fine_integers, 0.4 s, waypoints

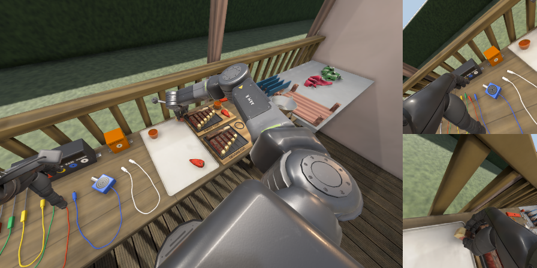R 622 -371 50, 0 0 -100, 65 -76 0, 13, tips 15 32 124, 24 60 125, 6 60 126, -10 43 56, -22 42 51. L 418 144 235, 0 0 -100, -100 1 0, 96, tips 15 12 123, 21 -106 124, 4 -106 125, -13 -107 122, -28 -104 102. Base. Head -41 47. Camera 76 -53 612, 48 -45 -76, -65 -76 3
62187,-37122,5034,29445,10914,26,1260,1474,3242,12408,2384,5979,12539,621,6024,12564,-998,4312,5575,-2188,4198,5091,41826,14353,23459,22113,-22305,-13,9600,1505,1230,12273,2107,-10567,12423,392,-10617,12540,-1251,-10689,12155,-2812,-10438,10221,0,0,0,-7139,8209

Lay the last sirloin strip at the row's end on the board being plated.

61642,-37460,10044,29809,9873,51,1,1599,4422,12046,2284,5446,12394,559,5428,12316,-1009,4339,5554,-2125,4110,5150,41805,14355,23470,22115,-22307,-18,9600,1498,1225,12275,2107,-10565,12423,388,-10620,12536,-1252,-10691,12154,-2812,-10437,10222,-16,-24,-3,-7119,8208
